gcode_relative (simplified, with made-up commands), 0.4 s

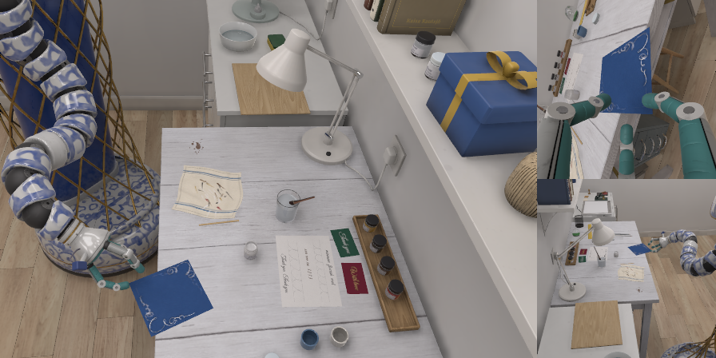R 696 -362 41, 76 30 -57, -52 -24 -82, 46, tips 0 -31 147, 27 16 147, -27 16 146. Camera 1215 -679 994, -35 59 -73, 79 60 10

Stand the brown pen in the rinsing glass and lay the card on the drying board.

G91 G1 X-16.8 Y-5.1 Z-33.8 A4.9 B-9.5 C-5.4 S45.3
